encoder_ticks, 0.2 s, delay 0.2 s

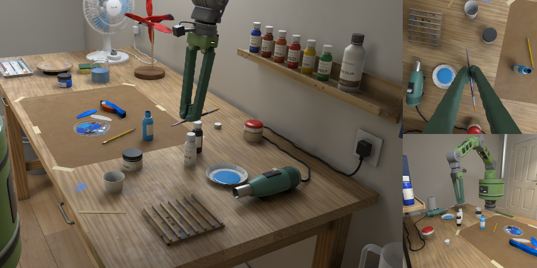R joints -18 62 61 1 66 1, 710 215 164, -16 -4 -99, -30 96 1, 2. Torso joints 73. Camera 122 -788 641, 48 77 -42, 86 -51 5
1840,2756,2746,2056,2800,2056,2,73

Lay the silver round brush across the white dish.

1911,2817,2714,2049,2762,2041,1,73
